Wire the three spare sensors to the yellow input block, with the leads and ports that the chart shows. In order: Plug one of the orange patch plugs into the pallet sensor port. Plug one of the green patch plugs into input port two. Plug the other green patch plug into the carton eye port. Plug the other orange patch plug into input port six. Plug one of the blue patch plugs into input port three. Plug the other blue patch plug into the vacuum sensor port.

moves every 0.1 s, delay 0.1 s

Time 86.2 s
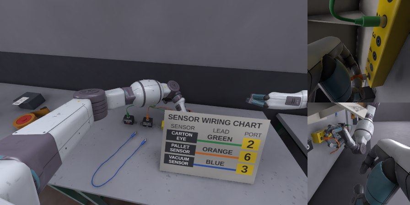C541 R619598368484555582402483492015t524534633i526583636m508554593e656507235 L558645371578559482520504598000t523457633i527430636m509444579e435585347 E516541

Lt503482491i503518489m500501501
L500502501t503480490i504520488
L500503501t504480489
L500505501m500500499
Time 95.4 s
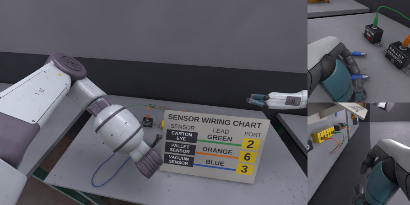C541 R619598368484555582402483492015t524534633i526583636m508554593e656507235 L483660350524580554592500460001t527459632i528430634m509446589e419554352 E516541

L499495500
L499491499t499494498i501504498m500500496e500492501
L499487498t499496499i500503498m500500496
L499484497t499498500i500502499
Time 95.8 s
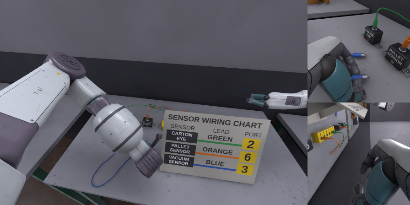C541 R619598368484555582402483492015t524534633i526583636m508554593e656507235 L483658350524581554591500460000t525459633i527430635m509446584e418551351 E516541

L498482497m500499499
L498482497
L499484497t501497499m500499501
L500490498
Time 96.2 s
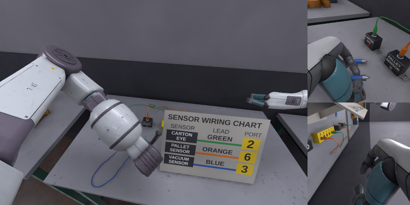C541 R619598368484555582402483492015t524534633i526583636m508554593e656507235 L482650349524581554592500460001t524459633i527430635m509445582e416547351 E516541

hold
hold
hold
L500487503496497498500t500496499i500503499
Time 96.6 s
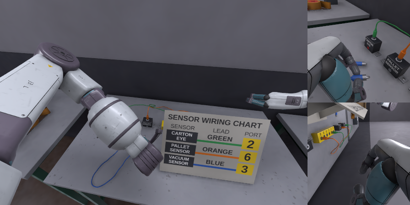C541 R619598368484555582402483492015t524534633i526583636m508554593e656507235 L482649348524581554592500460001t525459633i527430635m509445583e415546351 E516541

L500474506491493496500m500500499
L501463515484489494500t501495498i501504498m500500498
L502463522479486492500t501495498i501505498m500500497e458464484
L506464529475483490500t501494497i501506497e460468483
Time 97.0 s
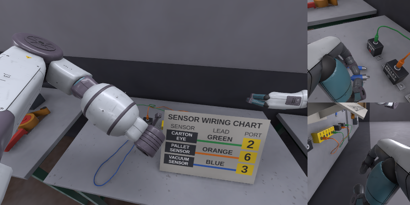C541 R619598368484555582402483492015t524534633i526583636m508554593e656507235 L482637353523588541596486475000t525458633i527430635m509445581e403535347 E516541

L510470531473482489500t501493497i501507497m500499498e470479486
L514478530472482489500t501492497
L518483527472483489500t501491496i501508496
L523488522472483490500
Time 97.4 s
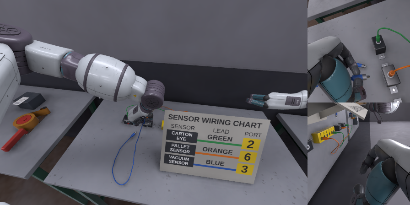C541 R619598368484555582402483492015t524534633i526583636m508554593e656507235 L486628362529594517595470504000t525458633i527430635m509444579e395530344 E516541

L526492518472483490500
L530496515472483491500
L533498513472482492500
L537501511472482493500
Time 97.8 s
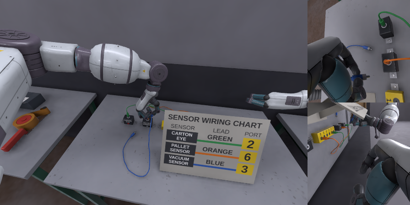C541 R619598368484555582402483492015t524534633i526583636m508554593e656507235 L498624368540591489586467540000t525458633i527430635m509444579e399534346 E516541

L539504510472482493500e533527512
L541505509472482493500e536530511
L543507510472481493500e537535509
L544512511473480494500e539540506
